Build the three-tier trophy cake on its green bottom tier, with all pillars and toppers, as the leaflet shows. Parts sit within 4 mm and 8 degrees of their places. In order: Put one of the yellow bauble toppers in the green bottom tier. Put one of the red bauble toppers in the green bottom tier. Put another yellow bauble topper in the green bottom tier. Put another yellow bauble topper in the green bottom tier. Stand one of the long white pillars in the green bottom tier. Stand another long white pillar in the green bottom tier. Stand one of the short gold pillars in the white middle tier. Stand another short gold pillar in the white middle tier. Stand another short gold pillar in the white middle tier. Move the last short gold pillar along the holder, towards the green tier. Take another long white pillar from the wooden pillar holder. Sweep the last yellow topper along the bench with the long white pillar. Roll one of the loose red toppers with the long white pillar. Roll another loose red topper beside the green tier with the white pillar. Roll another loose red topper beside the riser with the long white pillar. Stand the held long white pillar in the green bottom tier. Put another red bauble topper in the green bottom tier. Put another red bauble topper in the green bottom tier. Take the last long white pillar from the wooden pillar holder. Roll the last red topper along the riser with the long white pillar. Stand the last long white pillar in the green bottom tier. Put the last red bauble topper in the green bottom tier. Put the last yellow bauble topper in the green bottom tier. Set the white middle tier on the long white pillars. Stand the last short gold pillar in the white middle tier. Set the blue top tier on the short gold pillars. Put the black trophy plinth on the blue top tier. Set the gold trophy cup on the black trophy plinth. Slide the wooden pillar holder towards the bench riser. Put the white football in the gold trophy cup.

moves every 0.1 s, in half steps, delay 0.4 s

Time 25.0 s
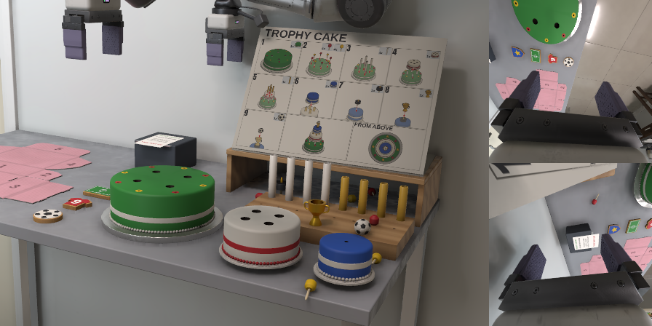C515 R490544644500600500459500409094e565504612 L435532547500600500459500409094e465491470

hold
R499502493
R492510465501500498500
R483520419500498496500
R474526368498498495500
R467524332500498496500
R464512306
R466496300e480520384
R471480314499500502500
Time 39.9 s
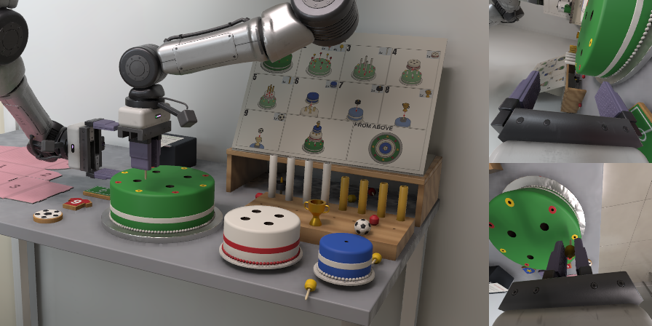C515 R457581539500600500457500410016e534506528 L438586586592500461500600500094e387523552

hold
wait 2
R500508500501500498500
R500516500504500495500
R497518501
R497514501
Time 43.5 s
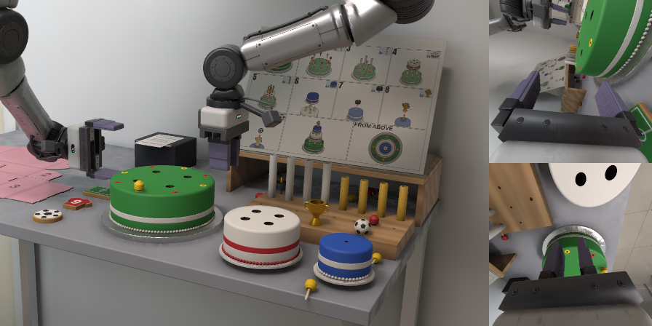C515 R497579541500600501457501409024e567496533 L438586586592500461500600500094e387523552

R623508503e576454574
R624516504e566464584
R619534505e547474573 L500500500
R611550504499500502500e526486548
R594564502
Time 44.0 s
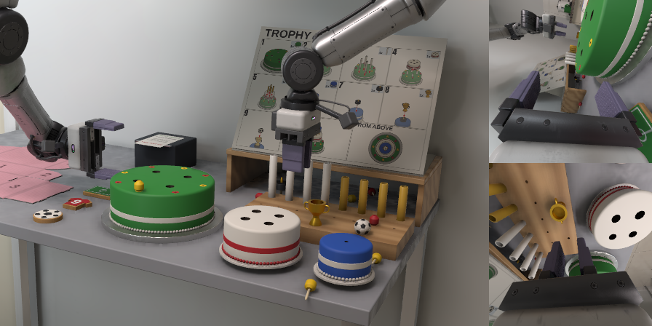C515 R531580542501600501457501410024e591482544 L438586586592500461500600500094e387523552

R579568502
R552556502
R532536502498500499500
R516516499
hold
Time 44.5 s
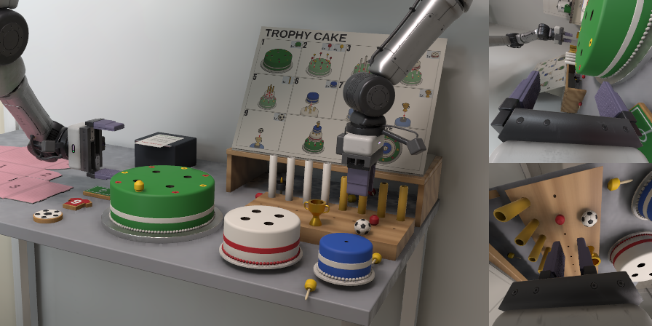C515 R560592543500600500457500410024e601476560 L438586586592500461500600500094e387523552

hold
hold
hold
hold
R499518502
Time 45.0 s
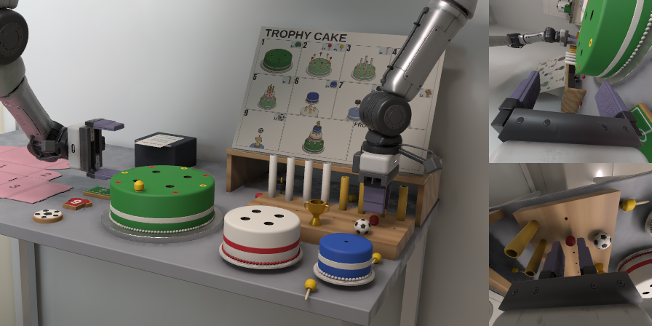C515 R566598544500600500457500410024e599479559 L438586586592500461500600500094e387523552

R499534502
R497534501
R498526499
R500514500
hold
hold
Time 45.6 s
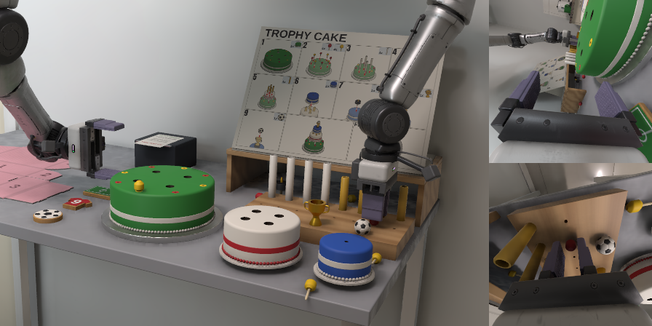C515 R566603544500600500457500410024e598482559 L438586586592500461500600500094e387523552

R500500500500500500497
R500500500500500500496
hold
R500500500500500500497
hold
R500500500500500500497
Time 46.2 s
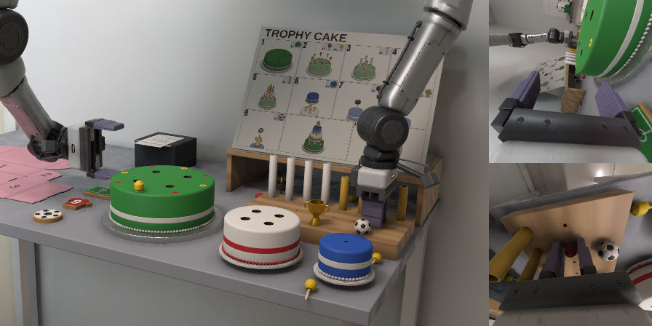C515 R566605544500600500457500409024e596484558 L438586586592500461500600500094e387523552

hold
hold
hold
R500476500
R498452499
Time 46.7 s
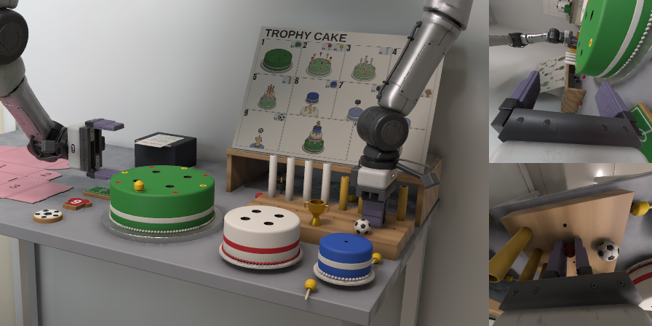C515 R566605544500600500457500409017e596484558 L438586586592500461500600500094e387523552

R487442500
R465444503
R436438505
R414428504
R396436504e492508494
R382452506
